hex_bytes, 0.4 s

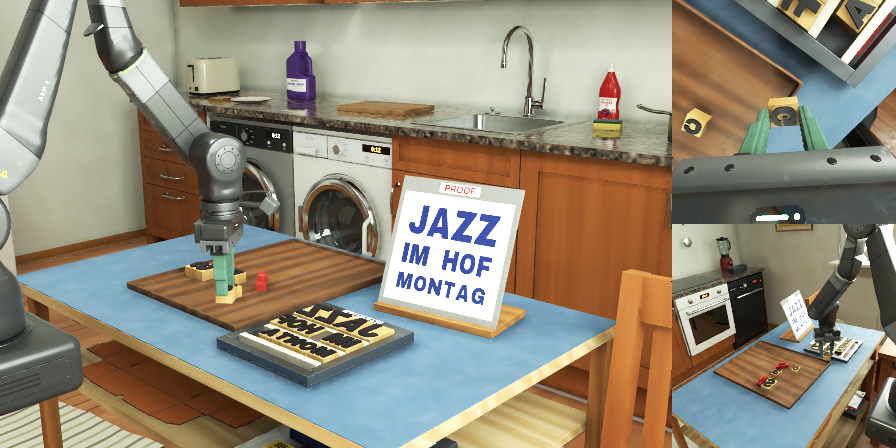R -198 452 1355, 0 100 1, -12 1 -99, 33. Base. Camera 530, 0 25 97, 100 1 0

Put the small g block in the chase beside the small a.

AC8A658607F7803DDBBE7800800800
